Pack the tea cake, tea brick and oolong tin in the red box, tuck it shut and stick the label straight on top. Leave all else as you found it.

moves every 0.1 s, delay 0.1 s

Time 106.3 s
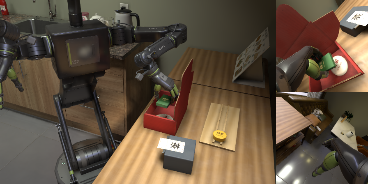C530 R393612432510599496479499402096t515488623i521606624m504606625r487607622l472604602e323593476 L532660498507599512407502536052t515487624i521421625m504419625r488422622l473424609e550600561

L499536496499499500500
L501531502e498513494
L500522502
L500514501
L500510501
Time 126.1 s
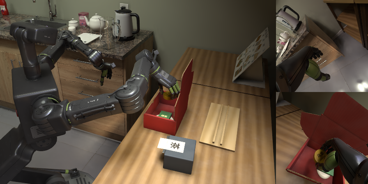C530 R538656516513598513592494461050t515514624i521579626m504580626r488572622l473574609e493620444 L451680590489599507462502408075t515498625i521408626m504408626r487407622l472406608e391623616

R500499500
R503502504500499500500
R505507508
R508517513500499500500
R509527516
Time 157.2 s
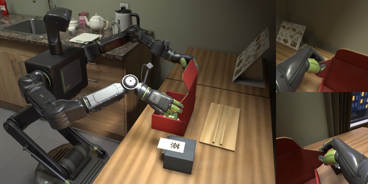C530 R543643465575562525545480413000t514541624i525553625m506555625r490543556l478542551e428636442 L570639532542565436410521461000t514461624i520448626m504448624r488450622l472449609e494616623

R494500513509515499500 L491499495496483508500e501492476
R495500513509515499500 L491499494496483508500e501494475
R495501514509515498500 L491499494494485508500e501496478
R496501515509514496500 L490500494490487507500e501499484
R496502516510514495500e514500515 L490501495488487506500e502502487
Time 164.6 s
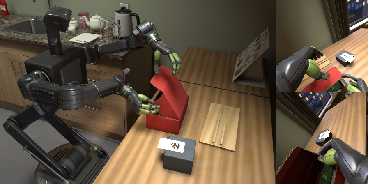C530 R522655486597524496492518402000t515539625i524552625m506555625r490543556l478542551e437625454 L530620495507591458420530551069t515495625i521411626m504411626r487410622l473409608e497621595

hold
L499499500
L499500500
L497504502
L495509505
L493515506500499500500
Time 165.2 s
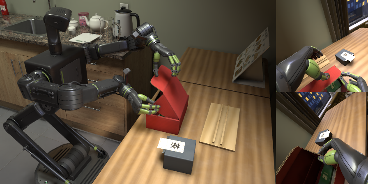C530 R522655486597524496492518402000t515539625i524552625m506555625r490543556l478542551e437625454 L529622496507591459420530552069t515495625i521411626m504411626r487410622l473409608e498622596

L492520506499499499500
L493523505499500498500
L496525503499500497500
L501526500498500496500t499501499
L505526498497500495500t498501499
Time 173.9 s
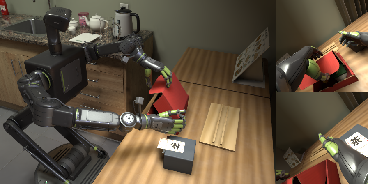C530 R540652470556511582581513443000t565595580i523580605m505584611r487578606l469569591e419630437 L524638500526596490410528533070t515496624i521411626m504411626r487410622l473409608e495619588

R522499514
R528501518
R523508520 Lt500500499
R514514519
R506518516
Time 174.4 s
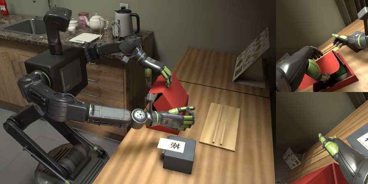C530 R551653477555511582581513443000t565595580i523581605m505584611r487578606l469569591e430631445 L524638500526596490410528533070t515496624i521411626m504411626r487410622l473409608e495619588

R501520515 L499500501500500499500l500501500
R499519514499500500500 L500505501500500498500t500499501
R497516513 L502512500499500496500t500498501i500501500m500501500r500501500l500501501
R494510511 L506517499497500493500l500502501
R493504507 L508519498497500492500t500498501i500499500m500500499l500500501
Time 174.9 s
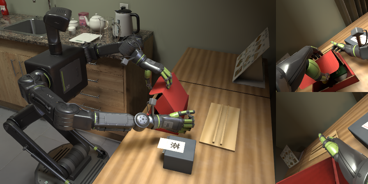C530 R553664485556512582581513443000t565595580i523581605m505584611r487578606l469569591e432643446 L525641500529595490411531533069t515495624i521411626m504411626r487410622l473410608e496620588

R495500503 L508519498498500494500t500493500i500501500m500501499r500501500
L506516498498500496500t500485500i499505500m500503500r500503500l500502500
Rl499499500 L503514500t501475497i499512500m500507500r500504500l500503500
Rl499498500 L499512501499500498500t501485499i500508500m500505500
L497512501499500498500i500510499m500509499r500507500l499496499
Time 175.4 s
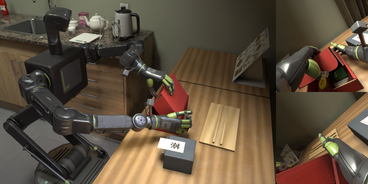C530 R551665487556512582581513443000t565595580i523581605m505584611r487578606l469570591e431646445 L528649499538591486414540531057t515485625i521413626m504413625r487413621l474414610e498626589

R499499501 L496514502499500497500t500492499i500512499m500510499r500509500
L495516503499500496500i500512499m500510499e502507504
L493517503499500495500t500489498m500508500r500506500e501505502
Rl499498499 L494517503499500496500i500506500m500504501e501507501
L495514503499500498500t500495499i500501500m500501501r500503500l500499500
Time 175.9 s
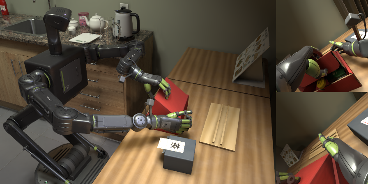C530 R551665487556512582581512443000t565595580i523581605m505584611r487578606l468569592e431646445 L526655499545588484418548530042t515480624i521423625m504423624r487423622l473411609e498629591

Rl499497499 L498509502t500497499
L500505501
Lt500497500r500501500
Lt500498500i500499500r500499500
Lt500499500i500498500m500500501
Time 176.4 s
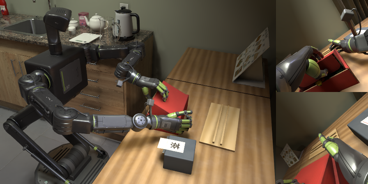C530 R551665487556512582581512443000t565595580i523581605m505584611r487578606l468569591e431646445 L525659500548586483419551530043t515481624i521423625m504423625r487425622l473411609e499631591

R500498500 L500502501501500502500t500499500
R501497499 L499501501502500504500m501500500
R503495497l500498499 L498500502502500507500t500499500i500501500m500501499
R504492494 L497499502503500509500t500500499i500499500m500500499r500499500
R502487491l501500500 L496498502504500510500t500502500i500498500m500499500r500497500l500496499
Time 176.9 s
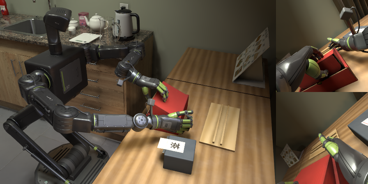C530 R552664486556512582581513443000t565595580i523581605m505584611r487578606l468567591e432644446 L524659500543589484416545531049t515485624i521421625m504420625r487423622l473411609e499631591

R499483490l500502501 L494497503504500510500t500499500i500499500r500498500l500497499
R498480489 L494498503503500509500t500501500i500498500m500499500r500497500l500496498
R497481489 L495499502502500508500t500506500i500495500m500497500r500493500l500495498
R496482489 L495502502502500505500t500508500i500492500m500494500r500491500l500497499
R493485488 L495504502t500506500r500494500l499498499
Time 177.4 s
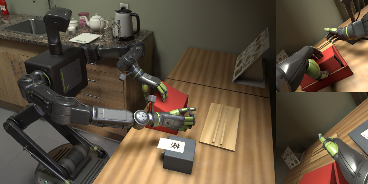C530 R552656480556512582581513443000t565595580i523581605m505584611r487578606l468568591e431634446 L521658501527596490410529533057t515487624i521416625m504415625r487418622l473408608e498629590

R488488486 L495506503t500506500i500492500m500494500r500494500
R484493485 L495508503499500500500t500505500i500493500m500495500r500495500
R482496486 L495509502499500498500t500505500i500493500m500495500l500501501
R482498488 L495511502499500497500t500504500i500494500m500496500r500496500l500499500
R484499491 L495514502498500496500
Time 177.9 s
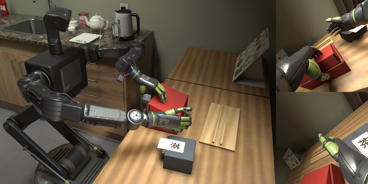C530 R546651472556512582581513443000t565595580i523581605m505584611r487578606l468568591e424628441 L519661502528595490411530533077t515497624i521404625m504405625r487408622l472406607e499631591

R487499493 L496516503498500495500i500500501m500500501r500498500
R492499496 L497514502498500495500i500504500m500502501e501505502
R495499498 L498513502498500496500i500505500m500503501
L499511502499500497500i500505500m500504501
L499510502499500498500
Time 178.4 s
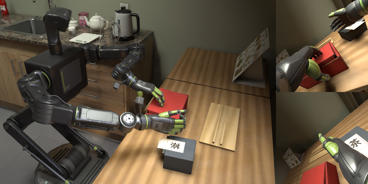C530 R540651468556512582581513443000t565595580i523581605m505584611r487578606l468568591e419628437 L517668502537592486414539532082t515499624i521403625m504402625r487406622l472405607e499634592

Li500503500m500504500
L500502501m500505500r500501500
Lm500506500
hold
Lm500506500
Rt506493505i500502505m500501501 Li500501501
Rt512468521i500509515m500505505r500491497l501497499 Lm500507500
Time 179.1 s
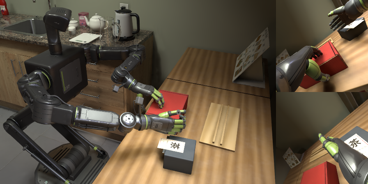C530 R540651468556512582581513443000t565595580i523581605m505584611r487578606l468568591e419628437 L517670502539591486415542532079t515499624i521406625m504404625r487406622l472405607e499636592

Rt499436538i500522518m501513511r501475487l503489495
Rt464413540i500521513m501515511r503466471l507477484 Lm500507500
Rt442420525i500512505m502514508r503471466l509474474 Lm500507501
Rm501509503r502485474
Rt473476497i500501500m501506502l507494486
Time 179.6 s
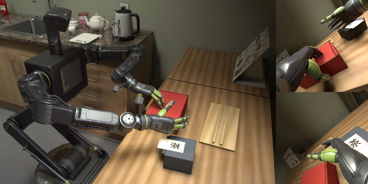C530 R540651468556512582581513443076t544512626i524605624m506600624r489545580l473546577e419628437 L517670503539591486415542532078t515499624i521406626m504406625r487406622l472405607e499636592

Rt490492498m500503501r500499495l502499493
Rt496497499l501500495
Rl500500498
R499499501501500500500t499500500i500499500l500500499 Lt500499500i500501499r500501500l500501501
R498498500502501501500l500500499 L499497502500501501500t500495501i500501500m500502500
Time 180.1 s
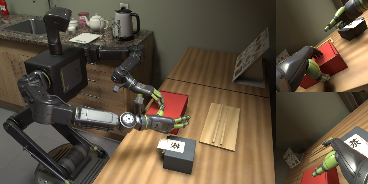C530 R540651468556512582581513443096t516488623i524606624m506606625r490540566l478540560e419628437 L517670503539591486415542532077t515499624i521407626m504407626r487406622l472405607e499636592

R496497498503502503500t500502501i500498501m500497500 L500492503500503500500t501487500i500504500m500503499r500504500l500503501
R492496496505505505500t500505501i500496501r500500499 L501487504500505500500t501475499i500510501m500506499
R489495495508507507500t500503501m500497500r501500500 L501484504500506500500t501472497i500514500m500507499r500505500l500504502
R487493493511509508500t500507502i500494501m500496500 L501483504499506500500t500506499i500501499m500503500
R487493492511509509500t500516503i500491501m500492500r500501498l501500498 L501484504499506500500t499513500i500500499m500503500r500505500l500503501
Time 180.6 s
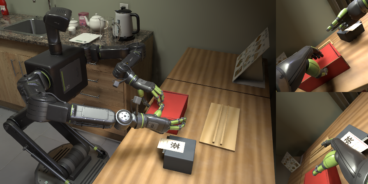C530 R537649465562508578574526438095t515492624i523601625m506603625r490540566l478540559e415624436 L518665504538591483417541538043t516474623i521419626m504415625r487411622l472409609e500634596

R487495491511510509500t500503500i500499500m500499500r499500500l501500500 L503486505499506499500t499517501
R487494492512510509500t500511502i500495501m500494501r500500498l501500499 L504487505500506499500t500503500i500503500m500504500r500504500l500502500
R486494492512509510500t500494498i500501499m500498500r500500501l500499501 L506489506500507500500t500494500i500502500m500500501r500503500l500503499
R487493493511509509500t500502500i500498500m500495500 L507491507499508500500t500496500i500504500m500503500r500503500l500499499e499496518
R488494494510509508500t500513500i500494500m500492499r500501498l500500498 L507494508499507500500t500493500i500504500r500504500l500503499
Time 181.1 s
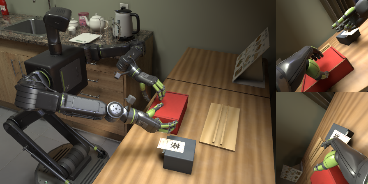C530 R529646458576504565553555435080t515500626i523595626m506596626r490540565l479539559e407610437 L521658506535591477424542549053t515486624i521418625m504417626r487417622l473416610e500631606

R489497494509508508500t500499499i500498500m500498500r500500501l500500501e497471514 L507496507500507500500t501483498i500511499m500507499
R490495493509508507500t500497499i500498500m500497500l500500501e496477511 L508496506500507500500t500497500i500504500m500505500r500505500l500504500
R489496492510509508500t500493498i500500499e490494499 L510497508499507499500t500499500m500501500l499504500
R486498493511509510500t500499499i500498499m500496500e486506491 L511498509499508499500t500496500i500504500m500503500r500505500l499505500
R485497494512509510500i500497500e486509489 L511497509499509499500t500502500i500499500m500501500
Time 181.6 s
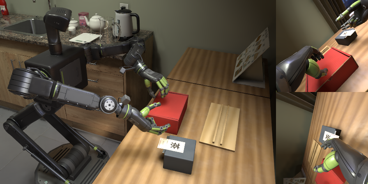C530 R524645453584506554534572439075t515501625i523591626m506591625r490540566l478539560e404602440 L525657509533590472431543558041t515479624i521425625m504422625r487423622l473420610e499631613

R486496493512509509500t500504500i500495500m500495500e488509490 L512497509499509500500t500492499i500504500m500503500r500505500l500505500
R487496492512509509500e490508492 L512497509499509500500t500502500m500504500
R487498492512510510500t500504500i500496500m500495500e492509493 L512498509500509500500t500498500i500504500m500504500r500505500l500504500
R487498492512510510500t499504500i500497500m500497500e494508494 L512498509500508500500t500500501i500504500m500504500l500504500
R488499493512510509500i500495500m500495500e496507495 L512497509499508500500t500498500i500504500m500504500r500505500l500505500
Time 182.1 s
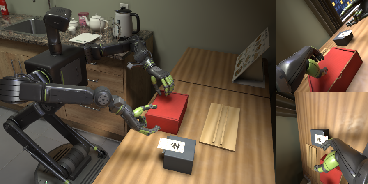C530 R517644448591512539509588454064t516506625i523585626m506585626r490540566l478539560e397606435 L532656514528590467442543569032t515476624i521429625m504427625r487429622l472427610e498633622

R490500494511509509500t500504500e498507496 L511498509499509499500t500498500i500504500m500504500
R491502494511510509500t500504500i500495500m500495500e500507497 L512498510500509499500t500497500i500504500m500504500r500505500l500505500
R491505494512510509500e501503499 L512498509500509500500i500504500m500504500
R491508495512510509500t500504500i500495500m500495500 L512497509499509500500t500497500i500504500m500504500r500505500l500506500
R492512495511510510500t500504500 L512497509499509499500t500497500i500504500m500504500
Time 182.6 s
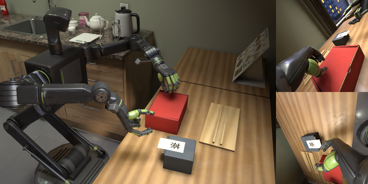C530 R512646443595521525485596475053t515511625i523579626m506579626r490540566l478539560e395609433 L538655518522590462454544577023t515472624i521436625m504433625r487435622l472433610e496633628

R494517497511509510500t500509500i500495500m500495500 L512497509500508499500t500497500i500504500m500504500r500505500l500505500
R496522498512510509500t500504500 L512498509500508500500t499497500i500504500m500504500
R497524499512510509500t500504500i500495500m500496500 L512498509500509500500t499497500i500504500m500504500r500505500l500505500
R498522500511509509500t500504500 L511497509500509499500t500496500i500504500m500504500
R498519501509507508500t500505500m500497500 L510497508499509499500t500496500i500504500m500504500r500506500l500506500
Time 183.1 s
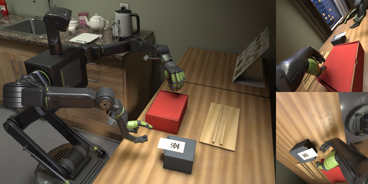C530 R510658441593534513465594501040t515518625i523572626m506572626r490540566l478539560e399611433 L545655523516589458468545583013t515468624i521441625m504439625r487442622l472440610e496636629

R498512500506505505500t500502500 L508498506499507499500t500501500i500505500m500504500r500506500l500506500
R498506500503503503500t500509498i500495499m500495498r500500498l501500498 L505498504500504499500i500505500m500504500r500505500
R499502500t500502500i500499500m501500500r499500500l501500500 L501498502500502500500i500505500m500504500
Rm500501500r499500500 Lm500505500
Rr500500501l500500501 Lm500505500
